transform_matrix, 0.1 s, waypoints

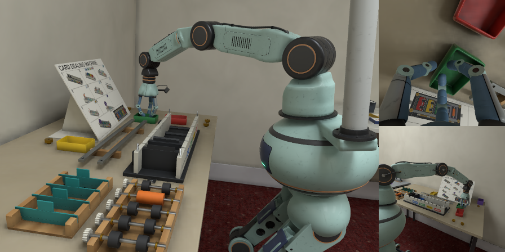R 548 -402 29, 0 0 -100, 1 100 0, 23, tips 0 -20 146, 17 10 146, -16 10 147. Base. Camera 215 891 368, 10 -96 -28, -99 -12 7
matrix: -1.000 0.008 0.005 0.548 0.008 1.000 -0.003 -0.402 -0.005 -0.003 -1.000 0.029; gripper: 0.023; thumb: 0.000 -0.020 0.146; index: 0.017 0.010 0.146; middle: -0.016 0.010 0.147
base: 0.000 0.000 0.000

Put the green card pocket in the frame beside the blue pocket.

matrix: -1.000 -0.001 0.006 0.548 -0.001 1.000 -0.003 -0.402 -0.006 -0.003 -1.000 0.029; gripper: 0.017; thumb: 0.000 -0.016 0.146; index: 0.013 0.008 0.146; middle: -0.012 0.007 0.147
base: 0.000 0.000 0.001
